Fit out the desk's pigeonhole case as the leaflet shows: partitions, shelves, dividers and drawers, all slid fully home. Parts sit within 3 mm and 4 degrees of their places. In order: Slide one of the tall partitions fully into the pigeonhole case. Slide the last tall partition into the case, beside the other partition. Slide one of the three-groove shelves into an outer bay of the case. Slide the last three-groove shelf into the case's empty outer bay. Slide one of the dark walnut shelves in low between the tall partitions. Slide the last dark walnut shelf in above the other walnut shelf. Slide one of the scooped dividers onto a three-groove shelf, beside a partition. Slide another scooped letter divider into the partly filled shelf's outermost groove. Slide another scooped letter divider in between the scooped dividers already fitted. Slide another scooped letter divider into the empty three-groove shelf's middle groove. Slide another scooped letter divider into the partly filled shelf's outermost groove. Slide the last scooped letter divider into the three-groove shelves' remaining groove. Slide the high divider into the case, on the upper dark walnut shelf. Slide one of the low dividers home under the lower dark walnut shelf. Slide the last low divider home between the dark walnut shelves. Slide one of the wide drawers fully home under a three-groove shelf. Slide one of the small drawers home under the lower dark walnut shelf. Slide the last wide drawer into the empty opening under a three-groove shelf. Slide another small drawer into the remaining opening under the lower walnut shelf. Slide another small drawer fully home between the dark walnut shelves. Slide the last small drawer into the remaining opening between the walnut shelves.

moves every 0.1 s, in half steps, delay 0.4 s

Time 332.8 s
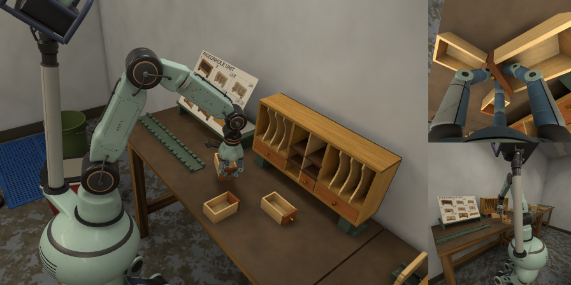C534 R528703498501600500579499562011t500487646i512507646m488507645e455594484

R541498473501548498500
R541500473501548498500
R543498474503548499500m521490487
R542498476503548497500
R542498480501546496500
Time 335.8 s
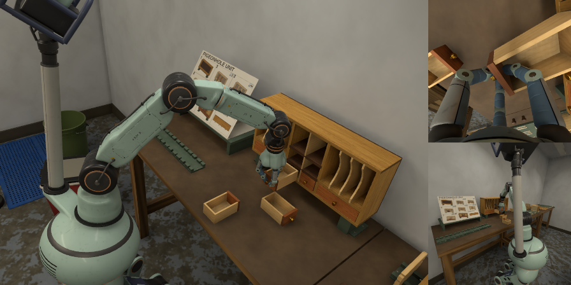C534 R565702489504600502592498461011t500487646i512507646m488507645e480611482

R507498503
R512500507
R513500510
R512500509
R509500506
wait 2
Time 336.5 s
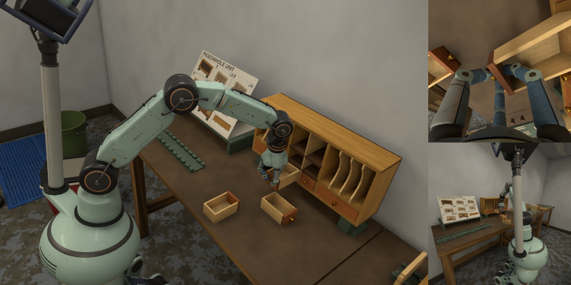C534 R567702490504600502592498461011t500487646i512507646m488507645e482612482

hold
R515498512
R530498523
R534500524t501516491i478486484m521492487
R530502523t501512494i483489489m517494491
R516500513t500504498i494496497m506498497
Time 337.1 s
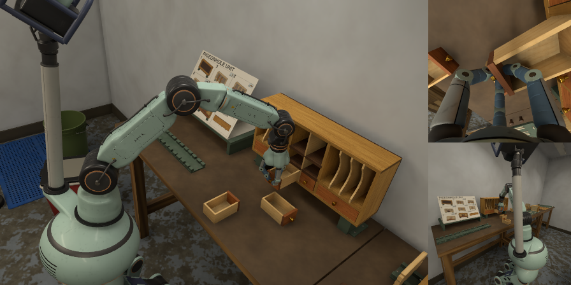C534 R568702491504600502592498461011t500487646i512507646m488507645e483613482

R505500504t500499500i501501500m499500500
Rt500497500i502502500m497501500
R500500500t500495500i504502500m496502500
Rt500494500i505503500m495503500
Rt500494500i504502500m495503500
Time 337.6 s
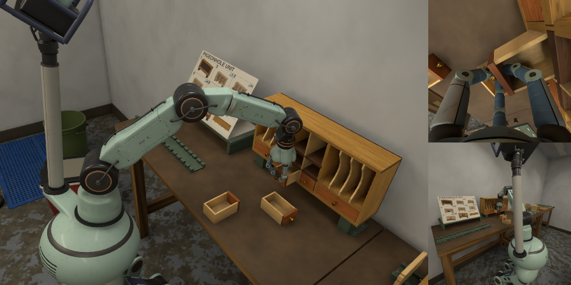C534 R575702497503600502592498461012t500487646i512507646m488508646e489620484

Rt500497501m497502501
R500496500m499500501
R500472500
R499450497503500497500t500505500i496497500m505497500
R494458489512500485500t500506500m509495500
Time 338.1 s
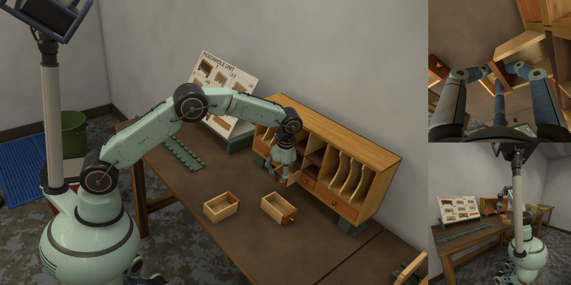C534 R575702497504600502592497461025t500480646i517510647m482511646e489620484

R490480483522500472500t500506500i496497500m505498500
R487496478527500463500t500506500i495497500m505497500
R488504476528500462500
R489506479527502463500t500507497i491495496m510494496
R490506481523502468500t500501499i499499499m502499499
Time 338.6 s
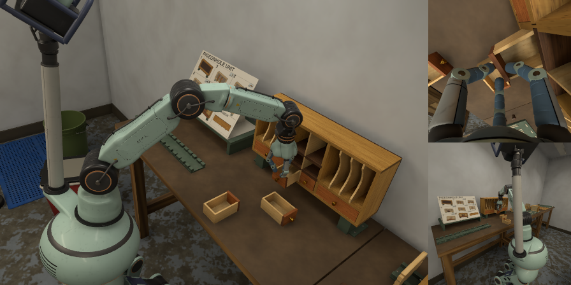C534 R575695496509599507592495461020t500482647i516509647m484509647e485615483

R492506482519500473500t500499500i500500501m499500500
R493506484518500475500
R494504487517500479500i501501501m498501501
R494506487516500481500
R494506489515500478500
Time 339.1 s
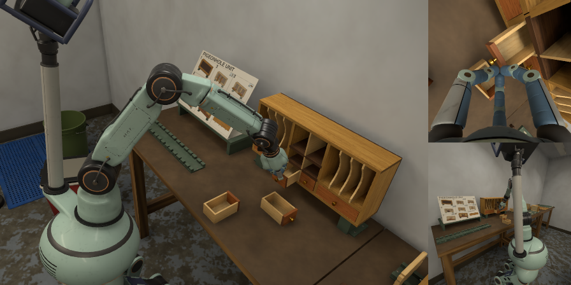C534 R573695491540586530586475457002t500490645i508505645m493504645e470601477

R495508490515500478500
R506526496513500484500
R520542508509500488500
R537532525505500493500
R551514540
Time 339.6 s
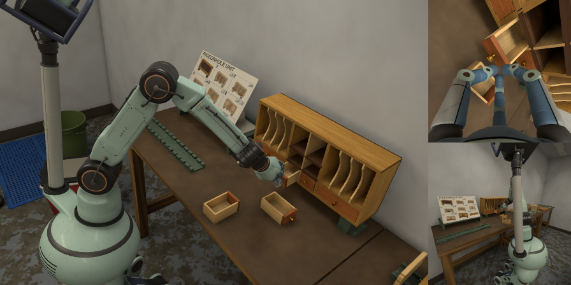C534 R571696488557570542580464452008t500488646i511506647m490506646e467599473

R556504544
R555500541
R543498532
R530498523
R519500516
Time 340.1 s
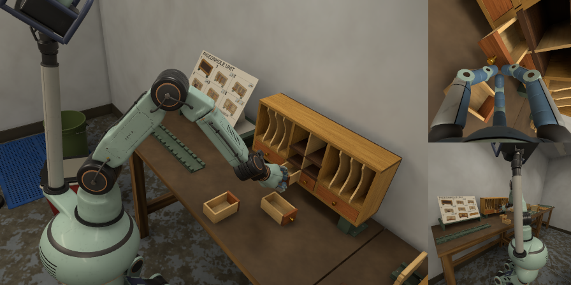C534 R579702492563561547576460449008t500488646i510506646m490506646e476605473

R516498513
hold
R505500504t500499501
hold
Ri503503502
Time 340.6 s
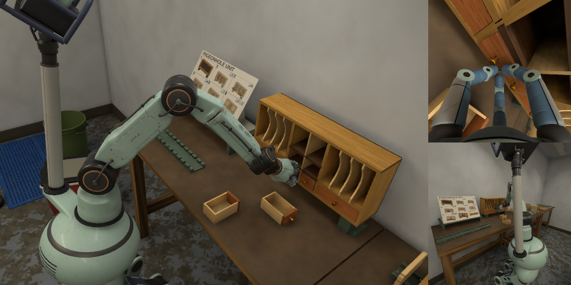C534 R589703500563561547576460449008t500488646i510506646m490506646e481610476

R500500500
R487490484t500498501i504503502
R471482465498498499500t500492501i509507502m495503500
R466484456490484498500t500489500i509506500m492505500
R471492459481470499500t500492499i507504499
R484500466474462500500
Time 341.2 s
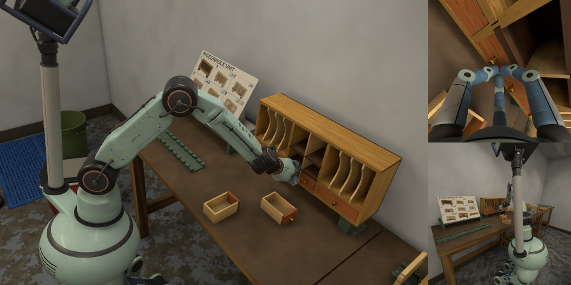C534 R590702500564561547576460449006t500489646i508504646m490506646e482611476

R491506475472460500500i501500500
R494508478474460500500
R495508481473460502500
R497506481473460502500
R497504481471460502500
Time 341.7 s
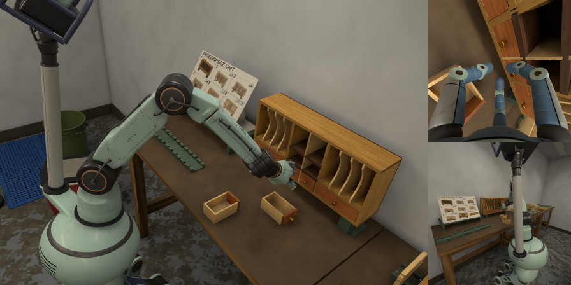C534 R583700490555567550583454470026t500478646i518511646m482510646e478607471

R496506483471460502500
R496506483471460503500
R496506483471462503500
R496504483471462503500
R496502483470462505500
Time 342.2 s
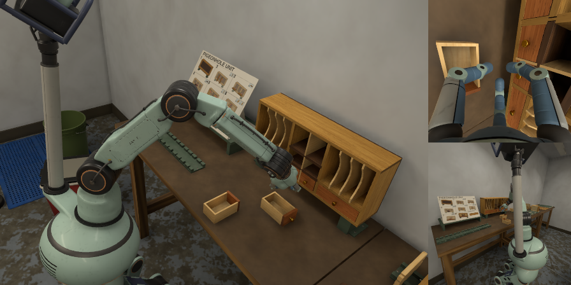C534 R581702485535580548587453516027t500478646i519511647m482511646e483611469

R498502484470462505500
R500504485470462505500
R499504487469462507500
R501504487469462507500
R501504487472464506500
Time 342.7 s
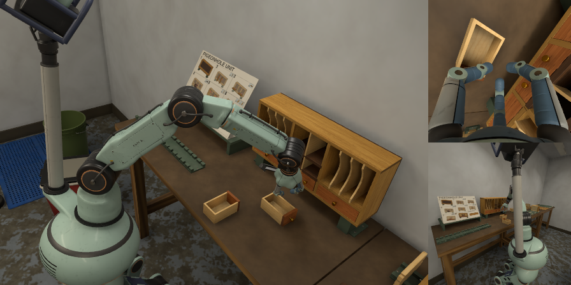C534 R579703479516593533574467558027t500478646i519511647m482511646e487616469

R500502489476472506500
R499502491481480503500
hold
R500500500497498501500
hold
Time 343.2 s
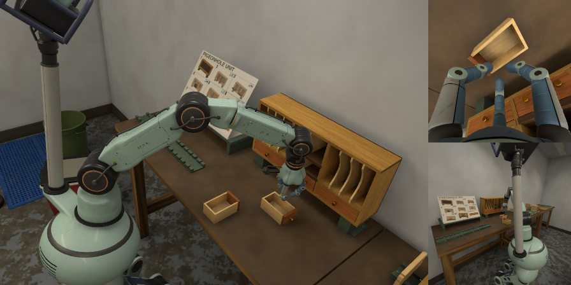C534 R578704474503600508549491587027t500478646i519511647m482511646e492622473

hold
B500499500
B499495500
B497487500
B496481500
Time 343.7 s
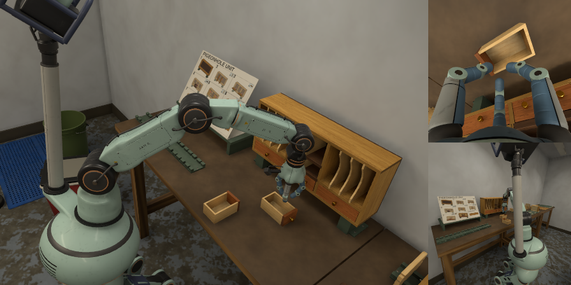C534 R578705473500600500541500591027t500478646i519511647m482511646e493624474

B496479500
B497483500
B499491500
hold
hold
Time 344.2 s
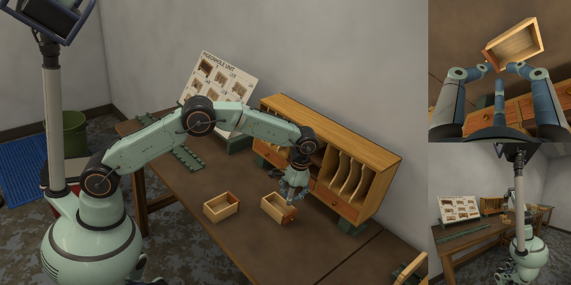C534 R582705468500600500541500591027t500478646i519511647m482511646e496624470

hold
hold
hold
hold
R497522497
